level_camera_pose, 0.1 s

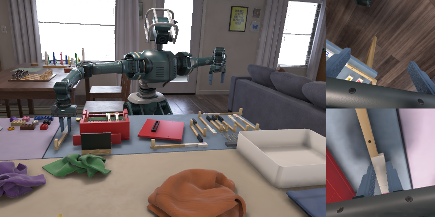R -456 483 1130, 0 100 1, -99 0 -11, 21. L 390 327 1717, 1 100 -1, 80 0 60, 110. Base. Camera 507, 1 30 95, 100 -4 0
R386621533500600501401500489021 L597582679501600499580500560110 B500500500

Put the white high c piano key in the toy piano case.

R388609535500600500401500488000
